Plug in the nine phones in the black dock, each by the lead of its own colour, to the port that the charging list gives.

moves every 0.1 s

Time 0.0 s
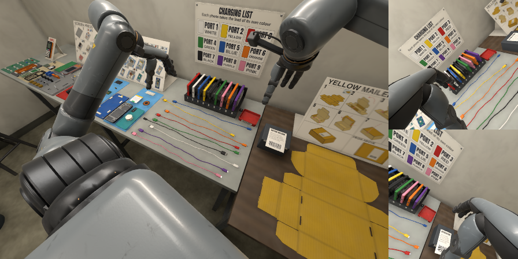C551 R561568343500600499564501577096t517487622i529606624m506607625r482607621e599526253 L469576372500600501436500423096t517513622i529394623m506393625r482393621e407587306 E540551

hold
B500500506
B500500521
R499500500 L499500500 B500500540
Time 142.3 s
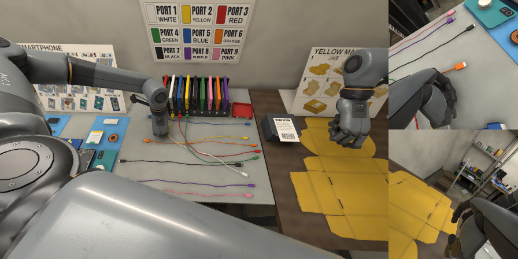C557 R616604309508600499489500401013t517526608i526567609m506544575r487540567e615519259 L459644344487588546490453588000t514458606i524454607m506455564r486457557e403542315 E518558

L500500500
Lt505489495
R500500500
Lt505488495
Li499509493
Lt505490495i499507494
Lt504500499i500498498m500501504r500501504
Lt502511501i501486501m500502507r500500506
Lt501515501i501484501m500503509r500502508
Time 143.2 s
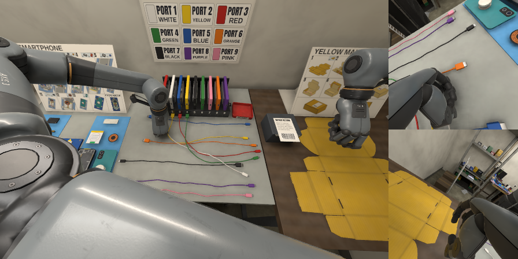C557 R616604309508600499489500401013t517526608i526567609m506544575r487540567e615519259 L460644345487588546490453588000t515460607i524450607m506456567r487458560e403541315 E518558

Lt502513501i502482502m500500507r500502507
Li502482503m500499505
Li501483504m500499502
Li501484504
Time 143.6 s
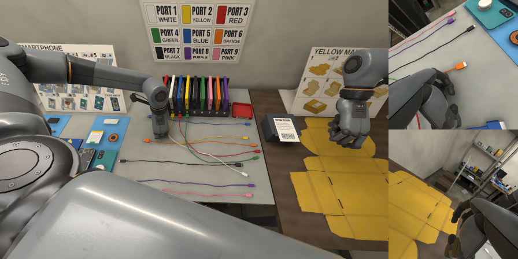C557 R616604309508600499489500401013t517526608i526567609m506544575r487540567e615519259 L460643345487588546490453588009t517473608i525438606m506456575r487460567e403541315 E518558

L499506498i501487505
L499508497502500500500i501487505
L499508496
L498504494i501487506
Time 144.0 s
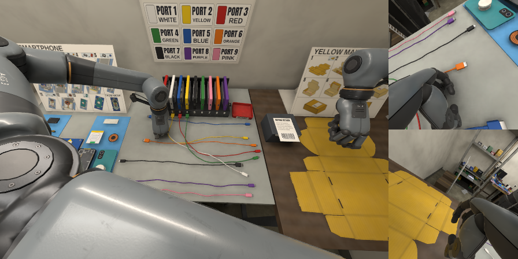C557 R616604309508600499489500401013t517526608i526567609m506544575r487540567e615519259 L460643345488588546490452587010t517473608i525437606m506456575r487460567e403541315 E518558

L498499492499499501500t500499500i501486506
L497496491495499504500i501487505
L498494490490498507500i501491503
L499493491486498511500i500501500
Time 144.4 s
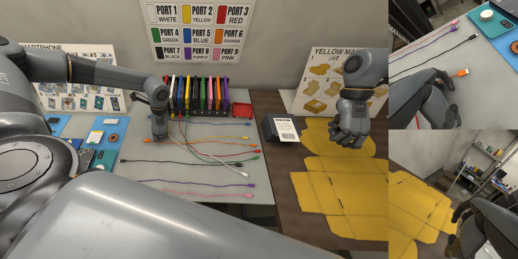C557 R616604309509600499489500401013t517526608i526567609m506544575r487540567e615519259 L459641341482591538491460591016t517472608i527424612m506456575r487460567e405541315 E518558

L500493492482498514500i499509498
L500493492481498514500i499510497
L501495492481497514500i499508497
L500498493481497514500
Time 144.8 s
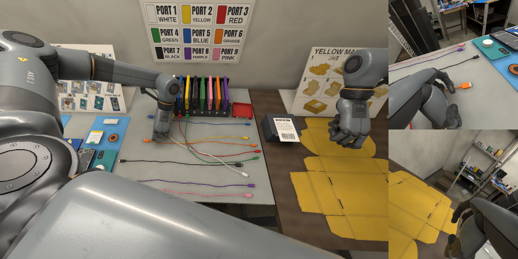C557 R616604309508600499489500401013t517526608i526567609m506544575r487540567e615519259 L458638336462592512494485599011t517472608i526433610m506456575r487460567e414546323 E518558

L500501495484498512500
L500502498489499508500
L500502499494499505500t500501500
hold
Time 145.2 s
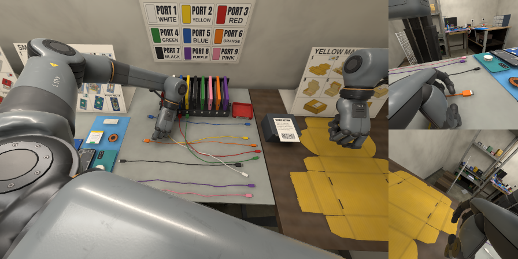C557 R616604309508600499489500401013t517526608i526567609m506544575r487540567e615519258 L457639334450586494492502600010t517472608i526435609m506456575r487460567e422551326 E518558

hold
L500500500500500500500
hold
hold
L495497504
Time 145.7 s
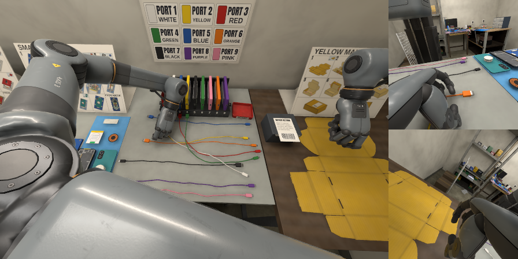C557 R616604309508600499489500401013t517526608i526567609m506544575r487540567e615519259 L458639334450586494492503600011t517473608i526435609m506456575r487460567e423552327 E518558

L489494509500501500500
L483491515
L479490518499502500500
L482492515
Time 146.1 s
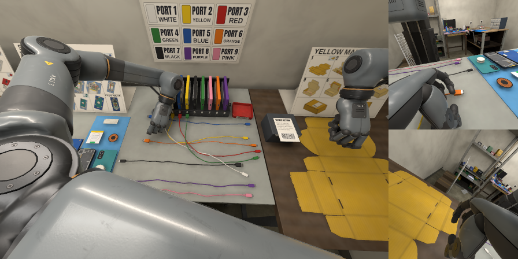C557 R616604309508600499489500401013t517526608i526567609m506544575r487540567e615519259 L451635340450586494494503600011t517473608i526435609m506456575r487460567e420549326 E518558

L489496510
hold
L499499501
L500500500
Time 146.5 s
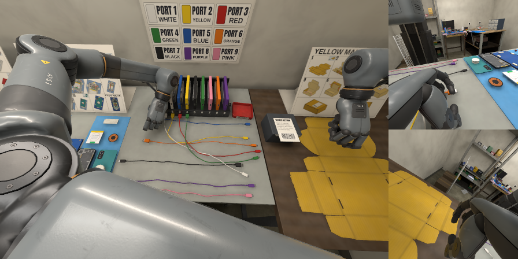C557 R616604309508600499489500401013t517526608i526567609m506544575r487540567e615519259 L448634343450586494494504600011t517473608i526435609m506456575r487460567e419549325 E518558

hold
L500500500500500499500t500501500i500498500
L499500503500501496500
L498501506499501492500
L497502511498501485500
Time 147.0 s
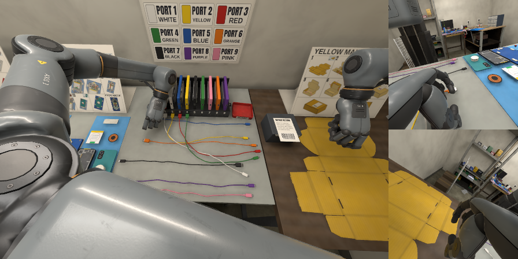C557 R616604309508600499489500401013t517526608i526567609m506544575r487540567e615519259 L448635344457590493496505600012t517473608i526433609m506456575r487460567e418548325 E518558

L496503516498501480500
L495504519498501478500
L496506520498501477500
L497508520499501477500
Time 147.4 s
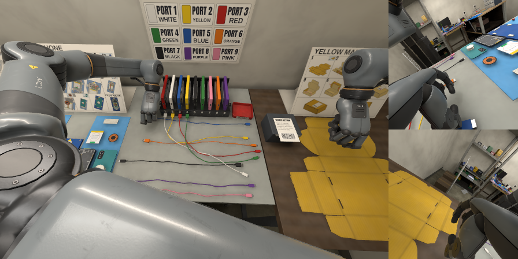C557 R616604309508600499489500401013t517526608i526567609m506544575r487540567e615519259 L447637353489599490500510600012t517473608i526433609m506456575r487460567e414550322 E518558

L497510519499502479500e499508499
L498512517499502483500
L500514515499501489500
L501513511500500495500
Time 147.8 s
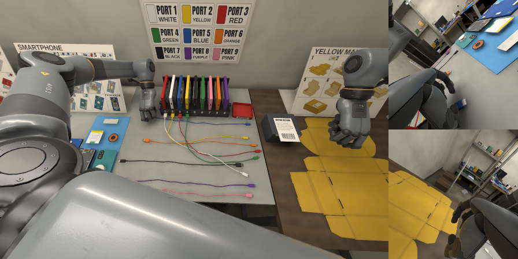C557 R616604309508600499489500401013t517526608i526567609m506544575r487540567e615519259 L448642359510599488504511599012t517473608i526433609m506456575r487460567e415555323 E518558

L502512506
L501509503
L500505501t500497500i500503500
L500503500t500495500i499505500
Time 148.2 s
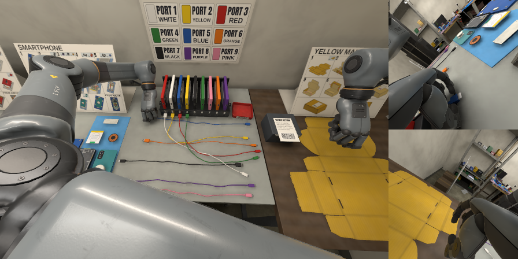C557 R616604309508600499489500401013t517526608i526567609m506544575r487540567e615519259 L448645361511599489504511599010t517472607i526435609m506456575r487460567e417558324 E518558

hold
Li499505500
Li499505500
Li499505500
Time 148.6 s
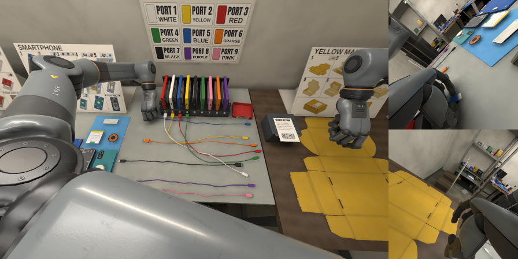C557 R616604309508600499489500401013t517526608i526567609m506544575r487540567e615519259 L448646361511599489504510599004t517469607i525440609m506456575r487460567e418558324 E518558

Lt501501500i500501499
Lt501497499i500504497m500500498r500500497
Lt502492497i500507495m500500497
Li499508495m500500497r500500497
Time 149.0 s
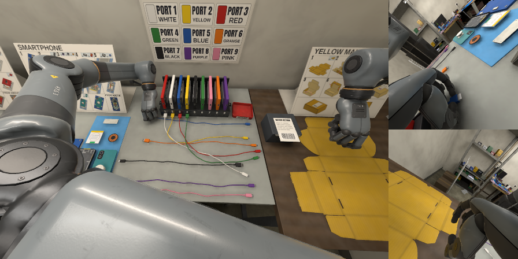C557 R616604309508600499489500401013t517526608i526567609m506544575r487540567e615519259 L448646361511599489504510599003t517469606i525441608m506456572r487460564e418558324 E518558

Lt501490497i499510496m500500497r500500497
Lm500500497r500500497
Lm500500497r500500497
Lm500500497r500500497
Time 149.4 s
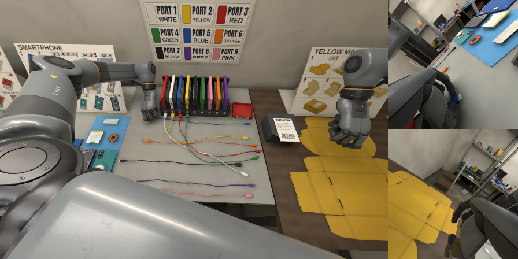C557 R616604309508600499489500401013t517526608i526567609m506544575r487540567e615519259 L448646361511599489504510599003t517469607i525442609m506456569r487460561e418558324 E518558

Lt502490496m500500497
L499501498m500500497r500499497
L498500496
L497498493m500500497
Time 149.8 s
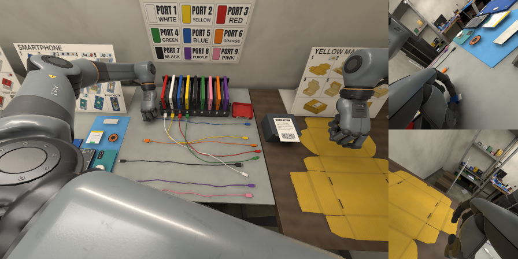C557 R616604309508600499489500401013t517526608i526567609m506544575r487540567e615519259 L448645360511599489504511599003t516469607i525442609m506456566r487459558e417558323 E518558

L496496487500496500500m500499498r500499499
L494496482500491499500
L492497477499486499500
L492499476499483500500
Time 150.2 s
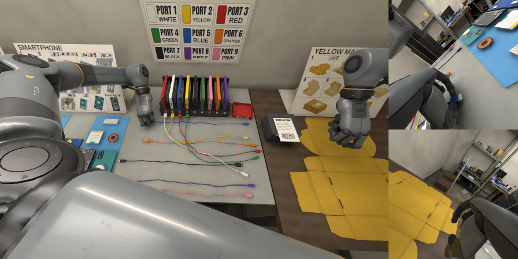C557 R616604309508600499489500401013t517526608i526567609m506544575r487540567e615519259 L445644353513599490491511599003t516469607i525442609m506455564r487458557e408554318 E518558

L493502480500487500500
L494503484500492500500
L497503490
L498503495t502492497i500507496r500499500
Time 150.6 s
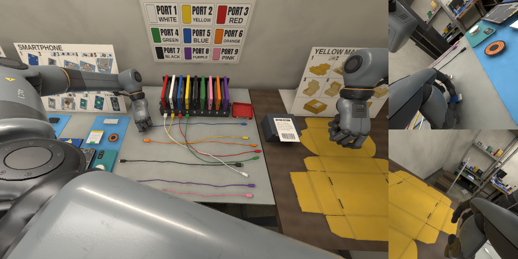C557 R616604309508600499489500401013t517526608i526567609m506544575r487540567e615519259 L443645346514599492478511597003t516469607i525442609m506455564r487458557e401552313 E518558

L499502498t501497499i500503499r500499500
Lt500501500i500499500r500501500
Lt500502500r500501500
Lt500502500i500498500
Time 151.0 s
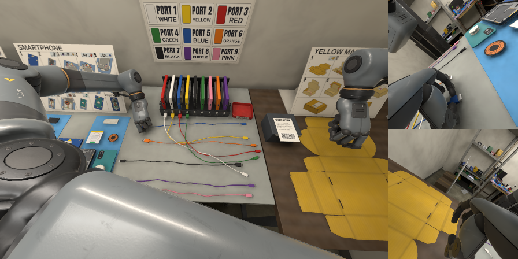C557 R616604309508600499489500401013t517526608i526567609m506544575r487540567e615519259 L443645346514599492478511597005t516470606i525441609m506455564r487458557e401552313 E518558

Lt500503500i500497500
L500501500t501506501i501492500m500500502r500500502
Lt501507502m500501505r500501505
L500501500t501507502i500496500m500500506r500501505
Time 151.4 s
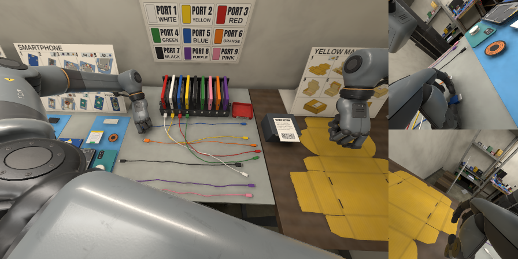C557 R616604309508600499489500401013t517526608i526567609m506544575r487540567e615519259 L443645346514599492478511597013t517474606i526433609m506456567r487459560e401552313 E518558

Lt501506502m500500506r500501506
Lt501501502i500502500m500500507r500501506
L499500501t501501501i500502499
L500498501500499501500t501497500i500505498m500500501r500499500
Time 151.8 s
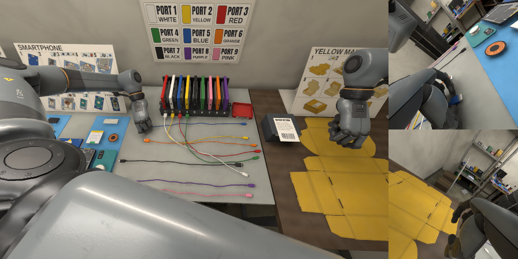C557 R616604309508600499489500401013t517526608i526567609m506544575r487540567e615519259 L443645346513599492478510597013t517475607i526435609m506456575r487460566e401552313 E518558

L502494501499499509500t501492498i499509496m500500497r500500497
L505491501499499518500t500491497i499509496r500500497
L507492500499499523500t499500501i500496502m500500502r500500502
L506495500499499521500r500500503
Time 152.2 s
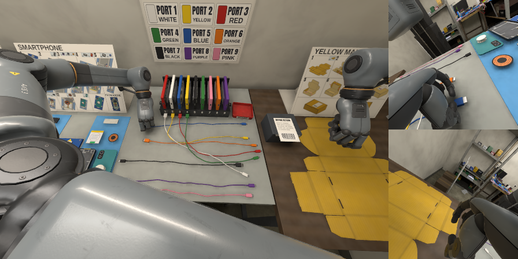C557 R616604309508600499489500401013t517526608i526567609m506544575r487540567e615519259 L444642346488599492474505596005t517469606i525439607m506456573r487460565e405550316 E518558

L503498501499499513500
hold
hold
hold
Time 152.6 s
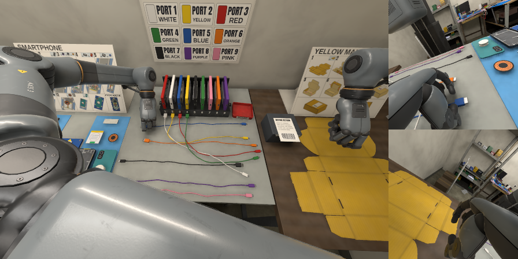C557 R616604309509600499489500401013t517526608i526567609m506544575r487540567e615519259 L444642346480598491473504596010t517472608i526435609m506456575r487460567e408550318 E518558

L499502499
L498505499
L497508499
L497509499
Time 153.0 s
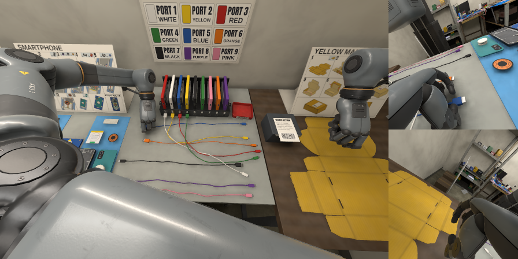C557 R616604309508600499489500401013t517526608i526567609m506544575r487540567e615519259 L443644346481598491473504596010t517472608i526435609m506456575r487460567e408551318 E518558

L498508500
L499505500
L500503499500501501500
L500502499t500498501i500503500
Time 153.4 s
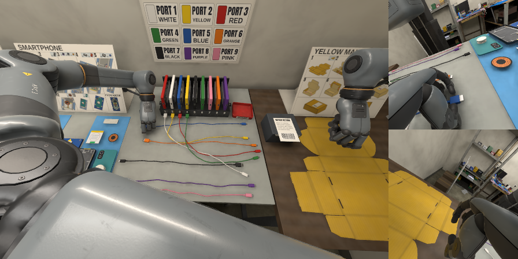C557 R616604309508600499489500401013t517526608i526567609m506544575r487540567e615519259 L443646346480598491473503596010t517472607i526435609m506456575r487460567e408552319 E518558

L500502499500500500500t500496501i500505500
Li500505500
Li500505500
Lt500500501i500501500
Lt500499499i500503498m500500499r500500499
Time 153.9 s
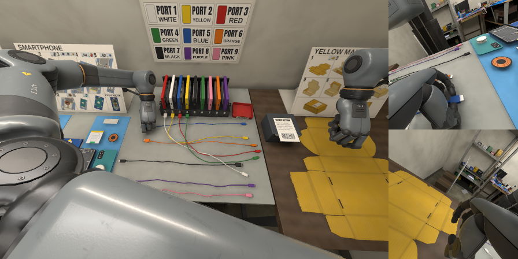C557 R616604309508600499489500401013t517526608i526567609m506544575r487540567e615519259 L443646346480598492473503596005t518469608i525440609m506456575r487460567e408552319 E518558

Lt501495497i500507496m500500497r500500497
Lt501491496i499509495
Lm500500497r500500497
Lt501490497i499509496m500500497r500500497
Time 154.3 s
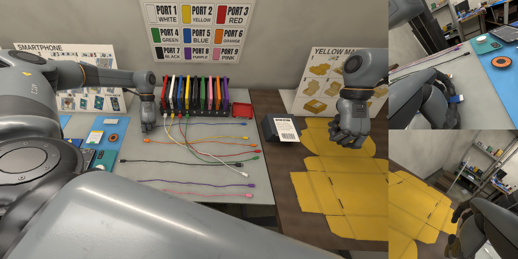C557 R616604309508600499489500401013t517526608i526567609m506544575r487540567e615519259 L443646346480598491473503596004t518469606i525442608m506456571r487460563e408552318 E518558

Lm500500497r500500497
Li499510495m500500497r500500497
Lt501489496m500500497r500500497
L500501499t501487495i499511494m500500497
